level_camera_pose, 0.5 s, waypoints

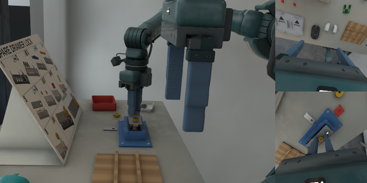R 5 289 912, 1 100 0, 49 0 87, 22. L 58 107 371, 0 100 0, -7 0 100, 110. Base. Camera 360, 1 25 97, 100 -5 0
R501572478501600500549500587022 L515527343500600500493500600110 B500500500

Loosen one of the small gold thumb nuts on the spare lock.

R501572478501600500600499496022
